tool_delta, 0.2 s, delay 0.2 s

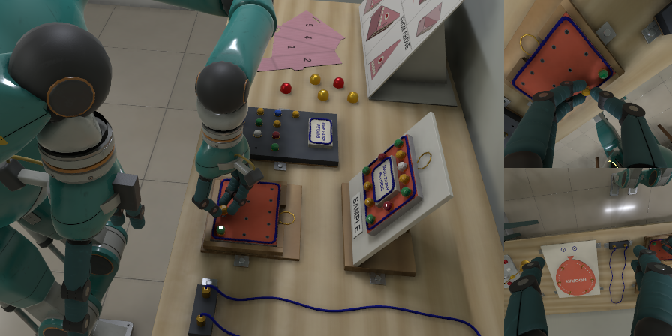R -132 480 365, 0 100 0, 15 0 99, 126, tips 0 -75 146, 12 74 147, -12 74 147. L -24 698 664, 0 100 -1, -77 0 -63, 6, tips 0 12 145, 12 -11 146, -12 -11 146. Base. Camera 744, 2 68 74, 100 -3 0

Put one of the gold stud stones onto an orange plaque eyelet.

R500500500 L499499509500500500497t500498499i500501500m500500500 B500500500
